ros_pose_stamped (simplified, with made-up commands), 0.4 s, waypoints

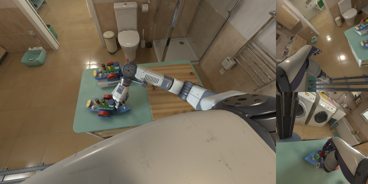R 389 -47 116, -2 1 -100, -52 85 2, 15, tips 17 26 106, 17 68 108, 6 43 72, -10 41 62, -22 40 56. L 338 506 532, 0 0 -100, -100 0 0, 96, tips 15 12 123, 21 -106 124, 4 -106 125, -13 -107 122, -28 -104 102. Base. Head -23 60. Camera 111 -26 706, 46 -19 -87, -39 -92 0
right_pose: {position: {x: 0.3892, y: -0.0468, z: 0.1161}, orientation: {x: 0.269, y: -0.963, z: -0.006, w: 0.008}}
right_gripper: {position: 0.0146}
right_thumb: {thumb_x: 0.0171, thumb_y: 0.0260, thumb_z: 0.1062}
right_index: {index_x: 0.0173, index_y: 0.0679, index_z: 0.1078}
right_middle: {middle_x: 0.0065, middle_y: 0.0433, middle_z: 0.0724}
right_ring: {ring_x: -0.0101, ring_y: 0.0410, ring_z: 0.0616}
right_little: {little_x: -0.0220, little_y: 0.0398, little_z: 0.0558}
left_pose: {position: {x: 0.3377, y: 0.5057, z: 0.5317}, orientation: {x: -0.707, y: 0.707, z: 0.000, w: 0.000}}
left_gripper: {position: 0.0960}
left_thumb: {thumb_x: 0.0150, thumb_y: 0.0120, thumb_z: 0.1231}
left_index: {index_x: 0.0211, index_y: -0.1057, index_z: 0.1242}
left_middle: {middle_x: 0.0039, middle_y: -0.1062, middle_z: 0.1253}
left_ring: {ring_x: -0.0126, ring_y: -0.1069, ring_z: 0.1215}
left_little: {little_x: -0.0282, little_y: -0.1044, little_z: 0.1022}
base: {forward: 0.0000, left: 0.0000, turn_left: 0.000}
head: {pan: -0.401, tilt: 1.048}

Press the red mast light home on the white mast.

right_pose: {position: {x: 0.3896, y: -0.0460, z: 0.1393}, orientation: {x: 0.305, y: -0.952, z: -0.004, w: 0.004}}
right_gripper: {position: 0.0064}
right_thumb: {thumb_x: 0.0171, thumb_y: 0.0309, thumb_z: 0.1062}
right_index: {index_x: 0.0185, index_y: 0.0595, index_z: 0.1079}
right_middle: {middle_x: 0.0065, middle_y: 0.0440, middle_z: 0.0745}
right_ring: {ring_x: -0.0100, ring_y: 0.0399, ring_z: 0.0657}
right_little: {little_x: -0.0210, little_y: 0.0388, little_z: 0.0595}
left_pose: {position: {x: 0.3377, y: 0.5058, z: 0.5316}, orientation: {x: -0.707, y: 0.707, z: 0.000, w: 0.000}}
base: {forward: 0.0000, left: 0.0001, turn_left: 0.000}
head: {pan: -0.399, tilt: 1.048}
